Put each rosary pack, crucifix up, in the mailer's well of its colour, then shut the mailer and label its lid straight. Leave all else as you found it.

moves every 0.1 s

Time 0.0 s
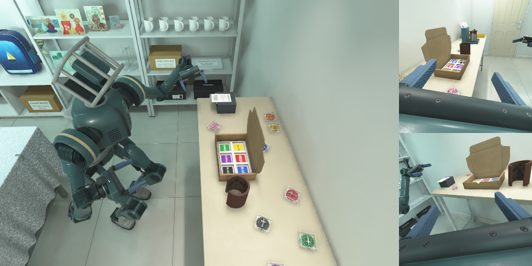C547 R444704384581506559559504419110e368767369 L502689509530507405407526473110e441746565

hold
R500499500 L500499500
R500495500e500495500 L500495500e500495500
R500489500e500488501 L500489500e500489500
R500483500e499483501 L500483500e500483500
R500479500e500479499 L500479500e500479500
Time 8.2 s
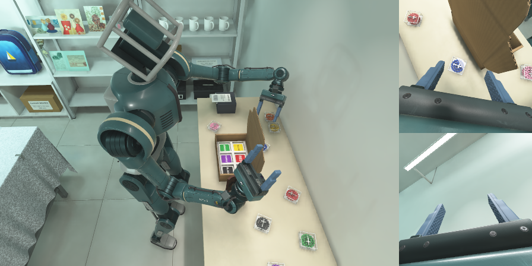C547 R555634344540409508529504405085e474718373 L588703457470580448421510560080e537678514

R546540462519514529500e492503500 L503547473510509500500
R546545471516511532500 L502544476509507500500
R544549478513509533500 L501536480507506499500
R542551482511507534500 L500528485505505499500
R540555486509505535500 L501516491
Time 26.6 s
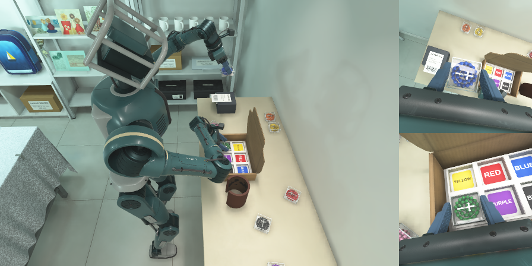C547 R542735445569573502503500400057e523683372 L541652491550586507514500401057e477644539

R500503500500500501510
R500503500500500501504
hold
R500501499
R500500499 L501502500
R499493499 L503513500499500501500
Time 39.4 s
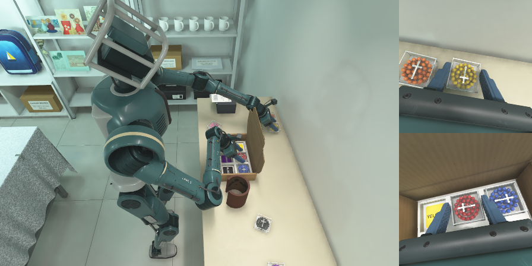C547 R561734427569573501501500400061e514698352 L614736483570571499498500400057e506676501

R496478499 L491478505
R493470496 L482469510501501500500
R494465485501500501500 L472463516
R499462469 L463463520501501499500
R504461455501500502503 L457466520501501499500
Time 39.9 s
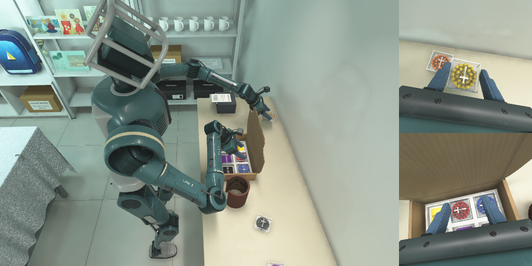C547 R559717419568573502502501400061e517694346 L601720490571570499497502400057e497670519

R506464448502500502500 L453469517500501499500
R507468444502501502506 L448474509
R505475442501502503500 L445483499499500499500
R504482439500503503505 L444489488
R503491437500505504500 L445493479499500500500
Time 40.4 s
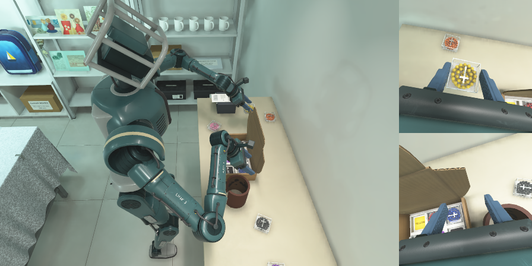C547 R561703389565576502499504400072e512684319 L574709491573568499497502400057e477665537

R505501437501508505507 L448495472499500502500
R512509439503511507500 L450498466
R518520445504514509500 L456502461500500503500
R521531450504517511500 L461507455500499503500
R517538455502517513500 L470512451499498502500
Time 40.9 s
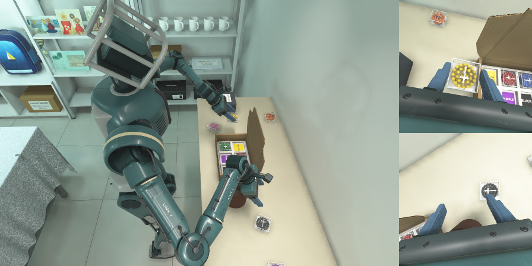C547 R568713359552585494475508403079e500677301 L551710471570571499498501400057e474668537

R508538457500515513500e491504496 L478516448499498500500
R501533461498512512500 L485520449499497500500
R497527468498508510500 L490522453
R498517479498505506500 L495524463500498500500
R499507491 L498524475
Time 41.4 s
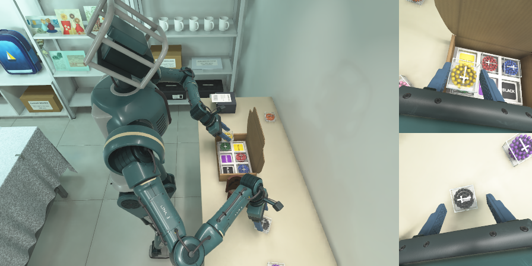C547 R569727343534593485459500409079e496678299 L545721448571571502502501400057e487683521

R499501498 L500519486
R499500500500500500500 L500509494499500500500
R500500500
hold
hold
R506508501500500500497 L515501503500499500500
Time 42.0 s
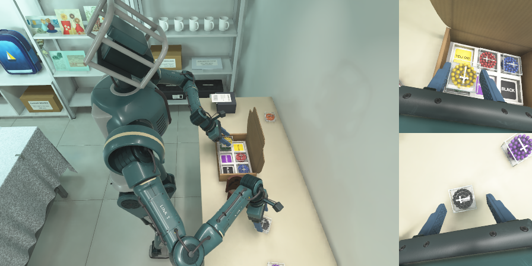C547 R569727343534593485459500409079e496678299 L545725445570571502503500400057e488686517

R511516501500500500495 L530503505
R511519501 L536505505500499501500
R508517501500501500500 L531505504
R504515501 L522507503
R501513501500500500500 L514509501
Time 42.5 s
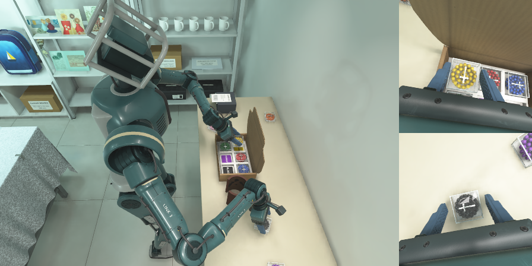C547 R574735344534593484458500409074e498681302 L560728448570572503504500400057e492684515

R500507500 L507511500
L503511500
L500512500
L499512500
L499511500
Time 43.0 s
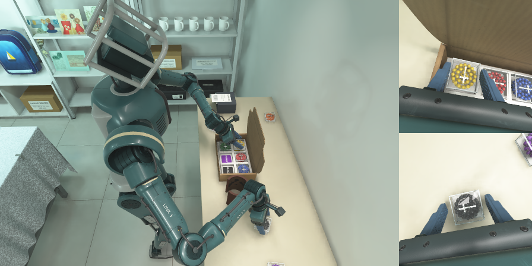C547 R573737344534593484458500409074e498682303 L562734448570572503504500400057e491686513

L500510500
R500500500
L500502500
hold
hold
R500500500500500500475 L500501500500500501510
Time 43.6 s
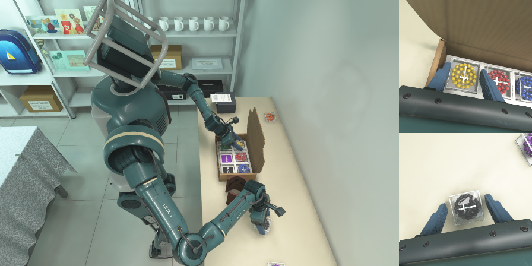C547 R573737344534593484458500409074e498682303 L562736448570571503504500400057e491687513

L500501500500500501504
hold
hold
hold
hold
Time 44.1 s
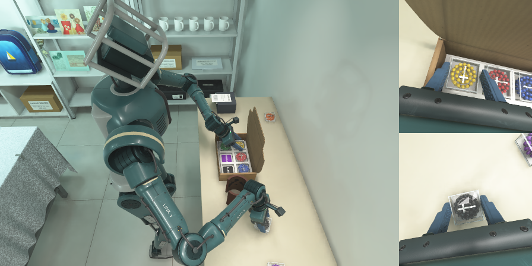C547 R573737344534593484458500409057e498682303 L562736448569572503504500400061e491687513

R500496501 L499495500
R501487502500500500490 L498488500
R502474508500499500500 L496479501500499500500
R503462517499498501500 L493472502
R503453527499497501500 L490465507495494503500
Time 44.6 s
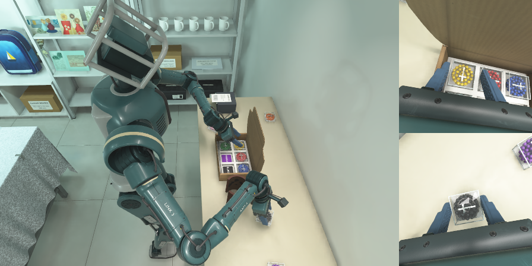C547 R574725348534593484460499408057e501680304 L559727448569572503505499400061e492685515

R504449533499496500500 L489459517488487508500
R498450536498493500500 L489457524482481512493
R490451539498490499500 L491459526479479515500
R477458538499488498500 L493465523478479516489
R464467536500486496500e509485501 L494469519478480517500
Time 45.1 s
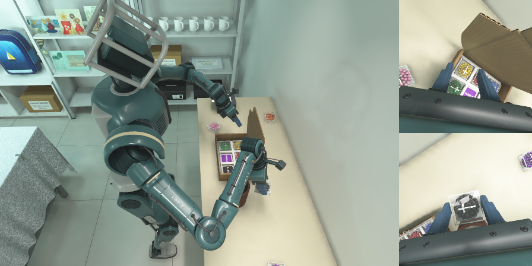C547 R568700368538592488476498403057e512676312 L554706459551586496541472414047e489677523

R455476537500485496500e508476496 L495473517477481517495e495487512
R452483539501487497500e513470501 L497475515476483518500
R454494542501490498500e518472510 L500476513476483517494
R456508544501493500500e522477520 L502477512476483517500
R460523542501494502500e520494529 L507476512476482518494
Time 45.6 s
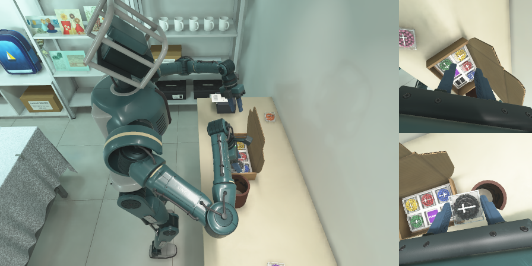C547 R545697389545589496495499400057e520663316 L554693466528591469575459448032e486672528

R464535540501495504500 L512475513477481518500
R467542537501495504500 L517480512479481519500
R472542533501496504500 L521491509480482520500
R477538527501497504500 L522502506482483521500
R483531520501497503500 L521511504485485521500
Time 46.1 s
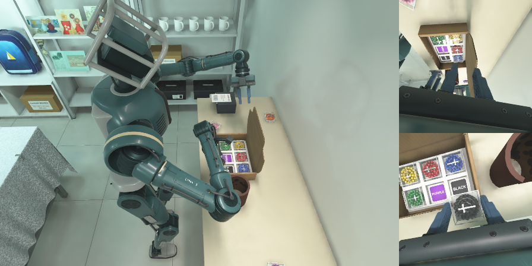C547 R530717406538592500502500400057e525673332 L563687471511581443597480489030e491671525

R489521513501498502500 L518515502487488519500
R495509506 L515516501490490516500
L510512501494493511500
hold
L501501500
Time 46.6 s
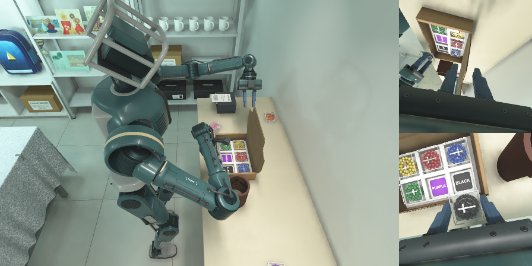C547 R528721409537593501503500400057e524677335 L568693471502575433600500503030e496673518

L500500500500500499500
R500500500
R507500501
R520501502
R530501502
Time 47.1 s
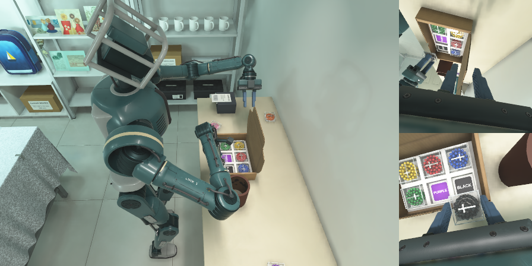C547 R534721409537593501503500400057e524676335 L568693472502574433600499503030e496673518

R532502502
R525506502
R518513501500500500500
R510519500
R504522500
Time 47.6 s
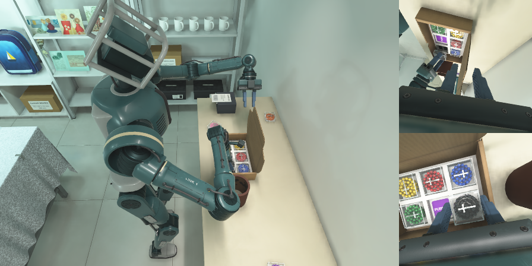C547 R544727410537593501503500400057e524675334 L568693472502575433600499503030e496673518

R501521500
R500518500
R500515500
R500512500
R500509500
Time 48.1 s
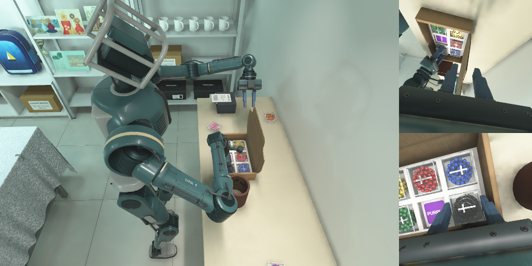C547 R544736410537593501503500400057e523679334 L568693472502575433600499503030e496673518

hold
hold
hold
R499501500500500500510
R499501500500500500504
R500501500
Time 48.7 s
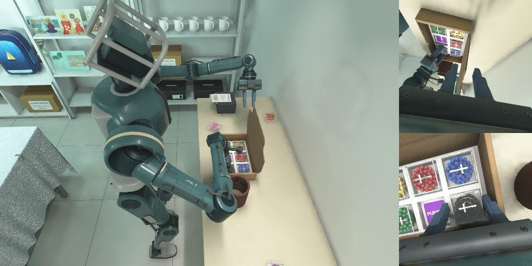C547 R544736410537593501503500400061e523680334 L568693472502575433600499503030e496673518

hold
R500497500
R499489500
R497478500
R494471499
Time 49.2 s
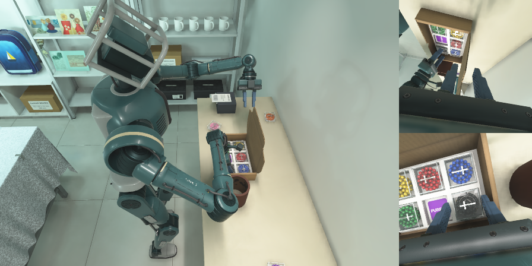C547 R543730410537593501503500400061e523678334 L568693472502575433600499503030e496673518

R495463497502501501500
R499453492506503503500
R506447485509503503504
R511450476509502503500
R514461466508501503507
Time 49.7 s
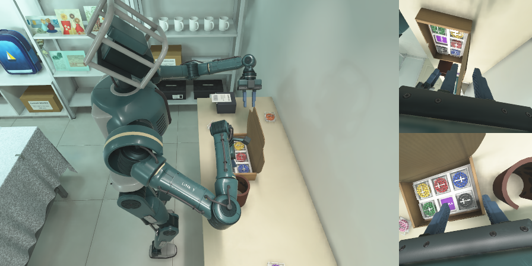C547 R545705402534593512499513401068e523668324 L568693472502574433600499503030e496673518

R516476454505500502500
R517490447502499501503
R517499443501498501500
R516505442500498500503
R516509441499498499500
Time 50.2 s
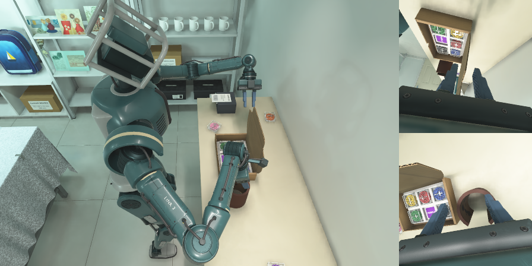C547 R553703373533593516502516401074e506660299 L568693472502574433600499503030e496673518

R515510442499499499504
R515510443
R515512442499502499500
R515517443498505498500
R516521444497506498500
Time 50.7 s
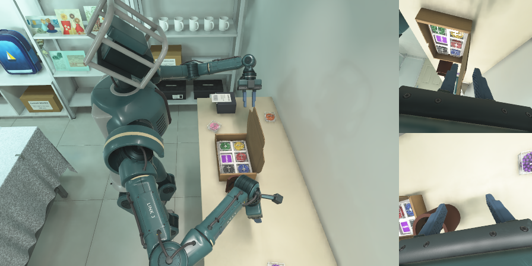C547 R561709343536593512499514401078e487655286 L568693472502574433600499503030e496673518

R517522445496504499500
R518523445495503499503
R518523446494502499500
R518522447494502499500
R517520451494502500500
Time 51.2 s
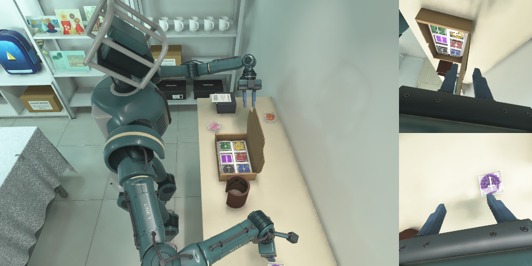C547 R571721315537593502494505400081e482654284 L568693472502575433600499503030e496673518

R514518458495501500500
R511515467496501499500
R507509479497501499500
R503504490
hold
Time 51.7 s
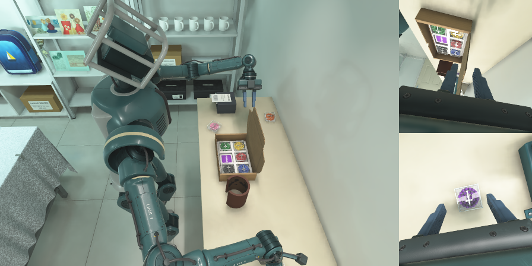C547 R575727302537593497493500400081e484656285 L568693472502575433600499503030e496673518

hold
hold
R505508498500500500495
R509516497500500500493
R509520497e512507506
R507517497500501500500
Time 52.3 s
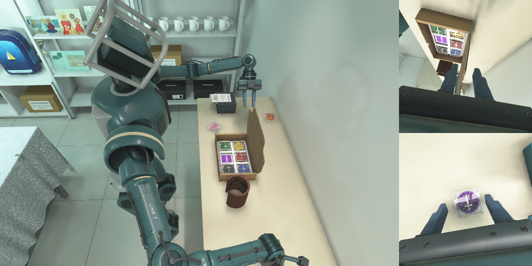C547 R577732301537593497492500400074e487658287 L568693472502575433600499503030e496673518

R504513498
R501512499
R500508500
hold
hold
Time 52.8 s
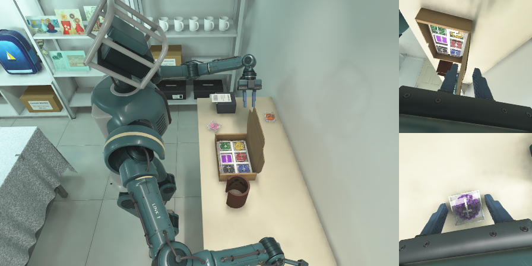C547 R578737301537593497492500400074e489660288 L568693472502575433600499503030e496673518

hold
R500500500500500500475
hold
hold
hold
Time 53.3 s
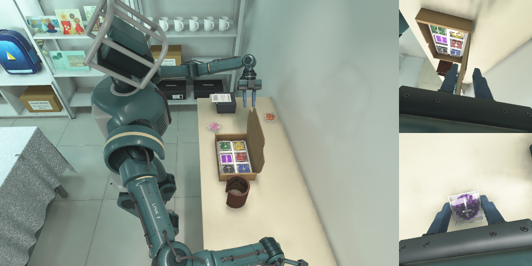C547 R578737301537593497492500400057e489660288 L568693472502575433600499503030e496673518

hold
hold
R500496502
R500489504
R499479513
R497473526500499500500
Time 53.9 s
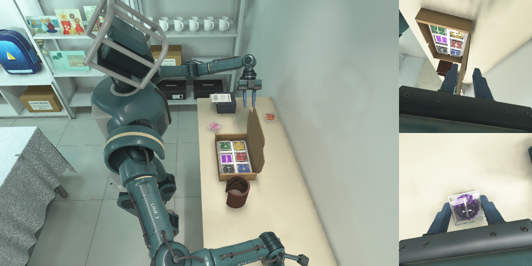C547 R578731305538593497492500400057e488659287 L568693471502575433600499503030e496673518

R496470539499498499500
R494472547499498499500
R493473552500498499500
R492474554500498499500
R490474553501499499500
